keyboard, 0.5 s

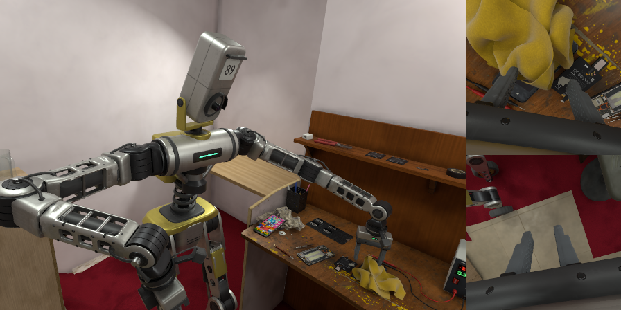R -93 523 451, 20 97 16, 62 0 -78, 30. L 549 671 854, 0 100 0, -94 0 35, 70. Base. Camera 1492, 2 32 95, 100 -6 0

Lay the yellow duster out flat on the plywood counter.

L> a3 r5 s6 e6 x10
